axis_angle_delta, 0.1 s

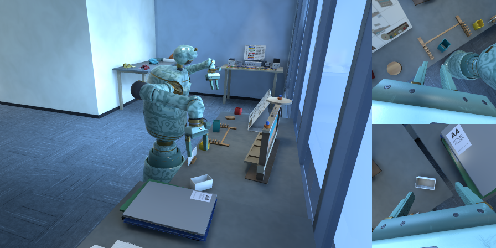R 296 -643 226, 11 -13 -99, -59 -81 4, 102. L 346 336 310, 25 -39 -89, -83 -55 1, 32. Base. Camera 370 -1684 744, -12 93 -35, 99 13 2

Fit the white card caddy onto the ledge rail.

right position: 0.5 2.1 -4.5; rotation: -0.18 -0.32 -0.93 9.1; gripper: 11.0
left position: 0.0 0.0 0.0
base: 0.0 0.0 0.0
